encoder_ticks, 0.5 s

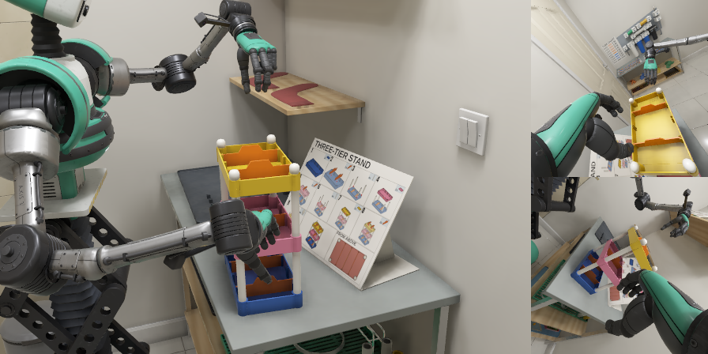R joints 2 48 21 90 105 -94 -101, 409 -392 242, 40 28 -87, -5 96 29, 60, tips 15 9 124, 21 84 125, 4 84 125, -12 85 122, -28 87 109. L joints 80 35 -50 100 96 -76 -7, 453 7 480, 0 -22 -98, -34 92 -21, 60, tips 15 -9 124, 24 -84 125, 6 -84 125, -10 -41 66, -21 -39 60. Torso joints 375. Base. Camera 321 -1188 694, 12 93 -34, 99 -14 -4
2071,2599,2291,3071,3237,973,899,60,15,9,124,21,84,125,4,84,125,-12,85,122,-28,87,109,2954,2451,1475,3183,3143,1187,1971,60,15,-9,124,24,-84,125,6,-84,125,-10,-41,66,-21,-39,60,375,0,0,2048

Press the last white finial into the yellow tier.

2069,2598,2292,3072,3236,974,900,60,15,9,124,21,85,125,4,85,125,-12,84,122,-27,86,110,2935,2549,1574,3144,3213,1154,1838,60,15,-10,125,24,-85,125,6,-84,125,-10,-41,66,-22,-39,59,375,0,0,2048
